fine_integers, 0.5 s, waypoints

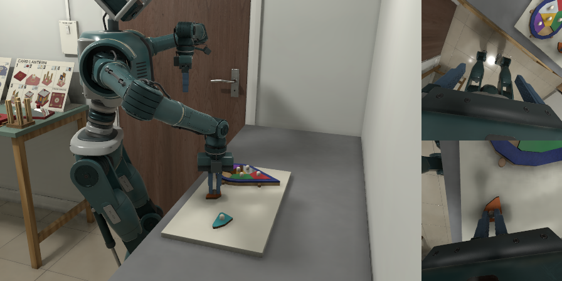R 382 -316 39, -1 0 -100, 100 4 -1, 13. L 283 58 301, 0 0 -100, 0 -100 0, 110. Base. Camera 319 -1470 607, 4 94 -33, 100 -4 2
38173,-31569,3876,-21763,-22600,69,1286,28261,5750,30062,31409,3,10,11000,0,0,0

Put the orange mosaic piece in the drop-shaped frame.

38659,-30360,7667,-20628,-23643,45,0,28263,5753,30063,31409,5,10,11000,-14,8,-1
